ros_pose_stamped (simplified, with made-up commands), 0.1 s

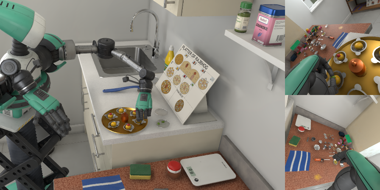R 382 -317 249, 0 0 -100, 100 0 0, 96, tips 15 -12 123, 21 106 124, 4 106 125, -13 107 122, -28 104 102. L 564 125 25, 1 -1 -100, -17 99 -1, 0, tips 18 -35 106, 19 -54 108, 7 -44 69, -10 -41 61, -21 -40 55. Base. Camera 847 -973 813, -21 84 -50, 96 28 6
right_pose: {position: {x: 0.3822, y: -0.3171, z: 0.2489}, orientation: {x: -0.707, y: -0.707, z: 0.001, w: 0.001}}
right_gripper: {position: 0.0960}
right_thumb: {thumb_x: 0.0150, thumb_y: -0.0121, thumb_z: 0.1231}
right_index: {index_x: 0.0211, index_y: 0.1057, index_z: 0.1242}
right_middle: {middle_x: 0.0040, middle_y: 0.1063, middle_z: 0.1253}
right_ring: {ring_x: -0.0125, ring_y: 0.1067, ring_z: 0.1216}
right_little: {little_x: -0.0281, little_y: 0.1044, little_z: 0.1022}
left_pose: {position: {x: 0.5639, y: 0.1254, z: 0.0253}, orientation: {x: -0.083, y: 0.997, z: -0.006, w: 0.006}}
left_gripper: {position: 0.0000}
left_thumb: {thumb_x: 0.0175, thumb_y: -0.0350, thumb_z: 0.1062}
left_index: {index_x: 0.0188, index_y: -0.0542, index_z: 0.1080}
left_middle: {middle_x: 0.0068, middle_y: -0.0441, middle_z: 0.0687}
left_ring: {ring_x: -0.0096, ring_y: -0.0411, ring_z: 0.0610}
left_little: {little_x: -0.0214, little_y: -0.0404, little_z: 0.0551}
base: {forward: 0.0000, left: 0.0000, turn_left: 0.000}

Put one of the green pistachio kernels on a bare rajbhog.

right_pose: {position: {x: 0.3821, y: -0.3170, z: 0.2490}, orientation: {x: -0.707, y: -0.707, z: 0.000, w: 0.000}}
right_thumb: {thumb_x: 0.0149, thumb_y: -0.0120, thumb_z: 0.1231}
left_pose: {position: {x: 0.5638, y: 0.1259, z: 0.0247}, orientation: {x: -0.094, y: 0.996, z: -0.006, w: 0.004}}
left_thumb: {thumb_x: 0.0174, thumb_y: -0.0371, thumb_z: 0.1053}
left_index: {index_x: 0.0188, index_y: -0.0516, index_z: 0.1067}
left_middle: {middle_x: 0.0068, middle_y: -0.0442, middle_z: 0.0687}
left_ring: {ring_x: -0.0097, ring_y: -0.0410, ring_z: 0.0613}
left_little: {little_x: -0.0212, little_y: -0.0404, little_z: 0.0551}
